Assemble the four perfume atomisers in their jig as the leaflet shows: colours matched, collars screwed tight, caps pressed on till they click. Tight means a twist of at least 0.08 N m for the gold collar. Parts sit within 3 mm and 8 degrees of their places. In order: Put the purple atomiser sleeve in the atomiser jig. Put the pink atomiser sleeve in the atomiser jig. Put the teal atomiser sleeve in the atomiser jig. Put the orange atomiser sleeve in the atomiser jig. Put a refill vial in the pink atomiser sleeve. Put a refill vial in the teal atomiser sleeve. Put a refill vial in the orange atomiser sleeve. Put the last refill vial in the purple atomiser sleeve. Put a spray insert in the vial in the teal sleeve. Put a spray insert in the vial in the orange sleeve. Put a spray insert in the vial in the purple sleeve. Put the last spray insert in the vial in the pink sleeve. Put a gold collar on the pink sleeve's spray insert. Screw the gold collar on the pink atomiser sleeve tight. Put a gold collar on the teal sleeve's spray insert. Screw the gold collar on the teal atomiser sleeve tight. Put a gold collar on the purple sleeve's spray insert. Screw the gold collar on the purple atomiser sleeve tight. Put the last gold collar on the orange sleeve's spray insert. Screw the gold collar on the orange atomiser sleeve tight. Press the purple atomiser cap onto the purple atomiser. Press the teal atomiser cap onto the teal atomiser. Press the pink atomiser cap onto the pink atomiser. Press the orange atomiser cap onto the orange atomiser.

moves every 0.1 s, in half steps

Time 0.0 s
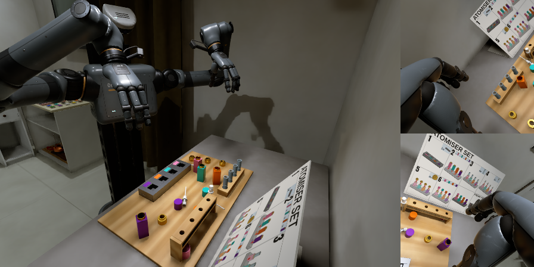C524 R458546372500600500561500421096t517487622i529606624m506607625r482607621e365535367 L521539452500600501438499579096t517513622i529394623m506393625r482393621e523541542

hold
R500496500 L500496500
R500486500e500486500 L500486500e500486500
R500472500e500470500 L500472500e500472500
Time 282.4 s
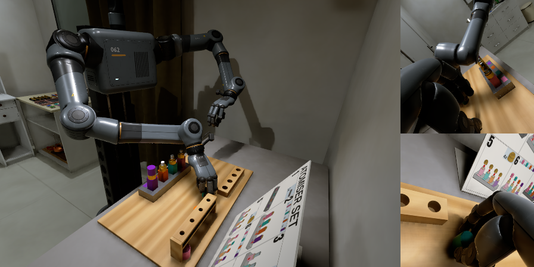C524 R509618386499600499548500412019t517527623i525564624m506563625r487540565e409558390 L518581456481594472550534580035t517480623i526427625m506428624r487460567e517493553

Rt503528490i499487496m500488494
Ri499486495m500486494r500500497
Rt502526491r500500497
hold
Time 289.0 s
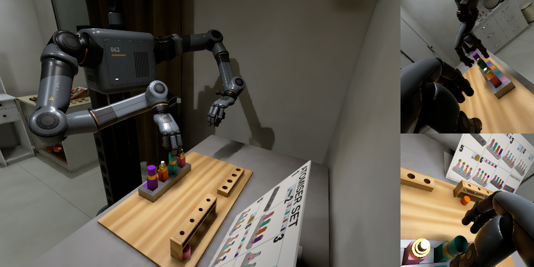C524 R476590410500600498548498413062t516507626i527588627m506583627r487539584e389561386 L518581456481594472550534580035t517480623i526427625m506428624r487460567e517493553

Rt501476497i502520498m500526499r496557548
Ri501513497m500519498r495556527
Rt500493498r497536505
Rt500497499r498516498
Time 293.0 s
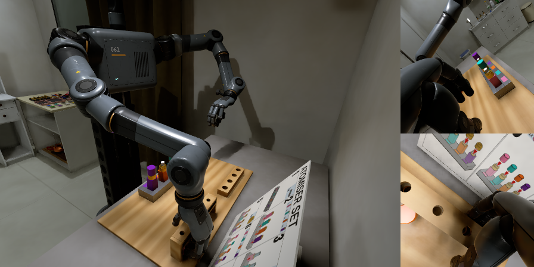C524 R494615341452584526572555457047t517514624i526577625m506578625r485578621e426537384 L518581456481594472550534580035t517480623i526427625m506428624r487460567e517493553

R496502505502500504500t500504500i500495500m500495500r500495500
R494502501503500505500t500504500m500496500r500496500
R495502503503500505500t500504500i500495500m500495500r500495500
R495502503t500504500
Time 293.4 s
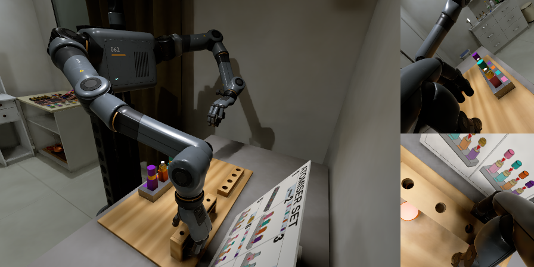C524 R492616342450582528570558458037t517519624i526572625m506572625r485573621e428536386 L518581456481594472550534580035t517480623i526427625m506428624r487460567e517493553

R495502503502500504500t500504500i500495500m500495500r500495500
R495502503503500505500t500505500
R497502504t500505500
Rt500505499i500497499m500498499
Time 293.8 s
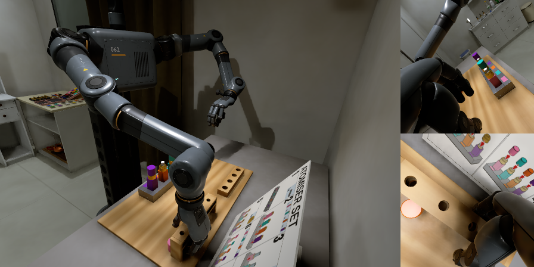C524 R491616342447580529568560459028t517524624i525568625m506568625r485569621e431536388 L518581456481594472550534580035t517480623i526427625m506428624r487460567e517493553

R499500498
R501498497499500498500t500500499i500501500m500501500r500502500
R505496497498500496500t499495501i501506501m500505501r500504500
R505496497497500495500t499491501i501509501m500508501r499507500
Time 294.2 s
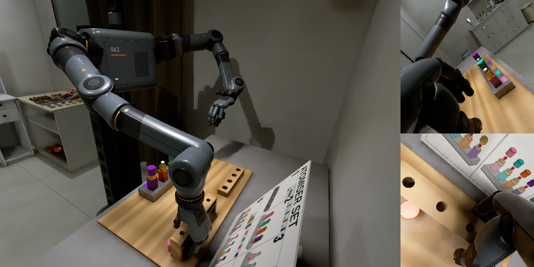C524 R492615342449581528570558458031t517523623i526570625m506570625r485571621e430536387 L518581456481594472550534580035t517480623i526427625m506428624r487460567e517493553

R505498497497500495500t500494500i501506500m500505500r500504500
R503498496498500496500t500493500i501506500m500507500r499506500
R505496497498500496500t500498500i500502500m500502500r500502500
R505496497498500496500t500494500i501506500m500506500r499506500
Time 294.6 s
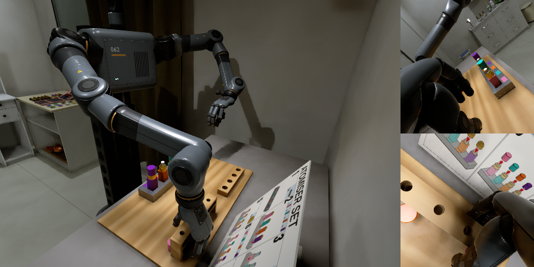C524 R493615341451583526571555457044t517517624i526577625m506577625r485577621e427537385 L518581456481594472550534580035t517480623i526427625m506428624r487460567e517493553

R504498498497500495500t500497500i500503500m500503500r500503500
R504498498497500495500t500494500i501506500m500506500r499506500
R503498496498500496500t500497500i500502500m500503500r500502500
R505496497498500496500t500494500i501506500m500506500r499506500
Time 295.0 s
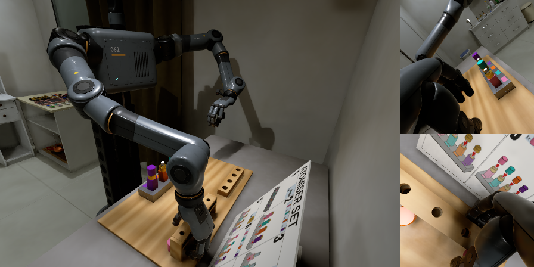C524 R494615340454585525573552456054t517511624i527582625m506583625r484582621e425538384 L518581456481594472550534580035t517480623i526427625m506428624r487460567e517493553

R505496497497500495500t500497500i500503500m500503500r500503500
R505498497t500494500i501506500m500506500r499506500
R503498496498500496500
R505498497497500495500
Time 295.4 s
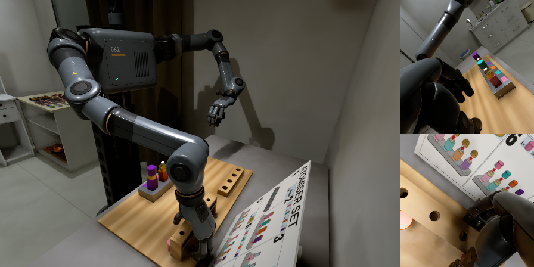C524 R496614340457587523575549455066t516506624i527588625m506589625r484588621e423538383 L518581456481594472550534580035t517480623i526427625m506428624r487460567e517493553

R503492496
R502474499e484490484
R501454502
R500438500
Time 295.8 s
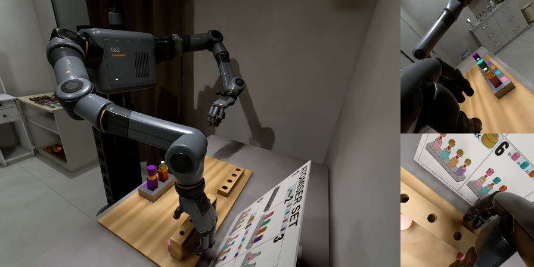C524 R496607340458588523575548455067t516505624i527589625m506589625r484589621e420537379 L518581456481594472550534580035t517480623i526427625m506428624r487460567e517493553

R498432501
R498434501
R500452500
R500478500
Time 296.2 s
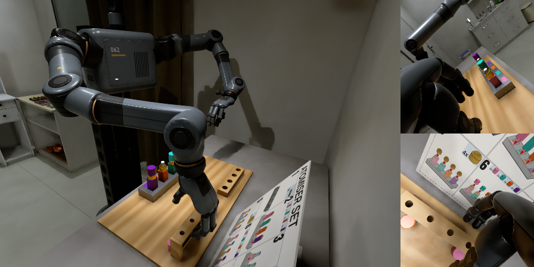C524 R496595340458588522575548455067t516505624i527589625m506589625r484589621e416534376 L518581456481594472550534580035t517480623i526427625m506428624r487460567e517493553

hold
hold
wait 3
Rt500498500i500502500m500496499r500499500
Rt500493500i500508501m500482492r501486497
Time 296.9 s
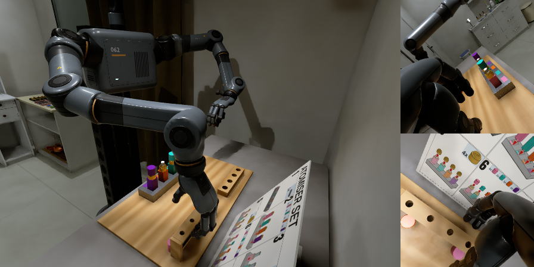C524 R496595340458588523575548455068t516504624i528590625m506586624r484588621e416534375 L518581456481594472550534580035t517480623i526427625m506428624r487460567e517493553

Rt500487500i501509501m500460472r503463483
Rt500485499i501513499m500461457r503455459
Rt501489498i501509498r502470454
Rr500488468
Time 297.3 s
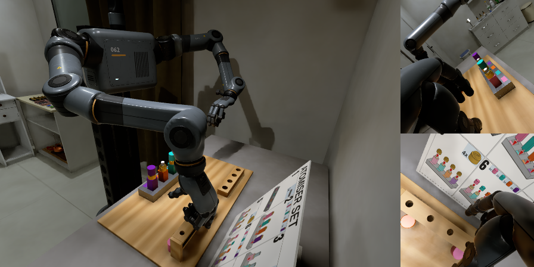C524 R496595340458588523575548455070t517488622i529604624m506544582r487541577e416534375 L518581456481594472550534580035t517480623i526427625m506428624r487460567e517493553

Rm500498493
Rm500500495r500499494
R500498500499502498500t500502501i500494502r500500496
R495494498497514495500t500508502i499488502
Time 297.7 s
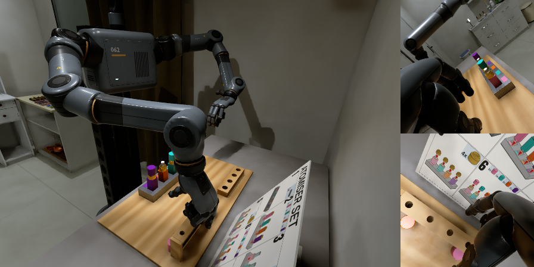C524 R496595340459588523575547453068t517488622i529602625m506544576r487540568e416534375 L518581456481594472550534580035t517480623i526427625m506428624r487460567e517493553

R487490498493530492500t500511502i499485501m500500499
R480496497491550487500t500511501
R473502496485566481500t499512500i499492499
R469508497483576477500t499510500i499490500
